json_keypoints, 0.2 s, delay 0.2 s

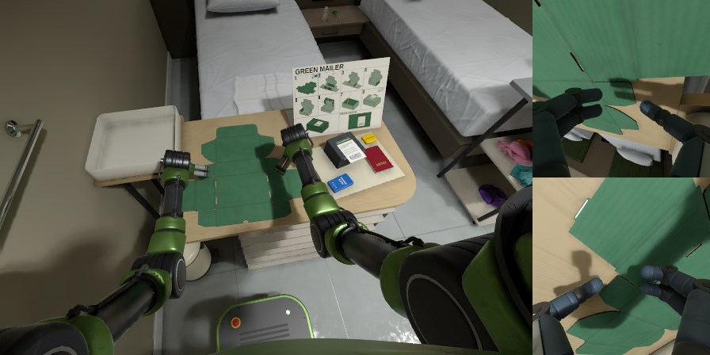R 650 -189 26, -5 23 -97, -72 66 20, 46, tips 0 -32 130, 12 31 131, -12 31 131. L 682 164 29, 31 -38 -87, 38 89 -25, 46, tips 0 32 130, 12 -31 131, -12 -31 131. Base. Head -10 58. Camera 103 -12 864, 52 -9 -85, -17 -98 0
{"right": {"points": [656.1, -216.9, 142.9, 674.0, -210.8, 19.9, 626.2, -167.1, 32.8], "thumb": [0.0, -31.7, 129.7], "index": [11.5, 31.4, 130.9], "middle": [-11.5, 31.4, 131.0]}, "left": {"points": [644.1, 209.3, 133.3, 694.2, 193.3, 20.5, 669.1, 134.5, 37.0], "thumb": [0.0, 32.0, 129.5], "index": [11.5, -31.0, 130.7], "middle": [-11.5, -31.0, 130.7]}, "base": [0.0, 0.0, 0.000], "head": [-0.175, 1.014]}

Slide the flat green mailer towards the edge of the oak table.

{"right": {"points": [656.3, -216.8, 136.4, 674.2, -210.8, 13.4, 626.4, -167.0, 26.3], "thumb": [0.0, -31.8, 129.7], "index": [11.5, 31.5, 130.9], "middle": [-11.5, 31.5, 130.9]}, "left": {"points": [643.9, 210.2, 127.0, 693.9, 194.3, 14.2, 668.9, 135.4, 30.7], "thumb": [0.0, 32.2, 129.1], "index": [11.5, -30.9, 130.4], "middle": [-11.5, -30.9, 130.4]}, "base": [0.0, -0.1, 0.000], "head": [-0.173, 1.014]}
